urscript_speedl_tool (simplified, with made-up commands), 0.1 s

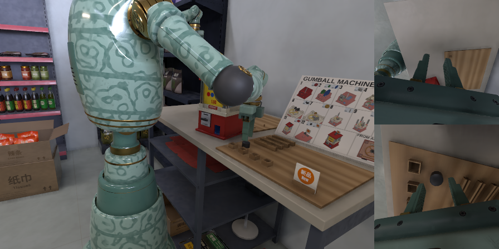R 234 268 761, 0 100 -1, 54 1 84, 47. L 37 -44 1394, 0 100 0, 98 0 18, 30. Base. Camera 1143, 1 29 96, 100 -3 0

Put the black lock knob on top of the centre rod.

right: speedl(in_tool([0.011, 0.003, 0.086, 0.00, 0.00, 0.00]), a=5)
right: rq_move(146)
left: speedl(in_tool([0.000, 0.000, 0.000, 0.00, 0.00, 0.00]), a=5)
left: rq_move(186)
set_base([0.000, 0.000, 0.00])
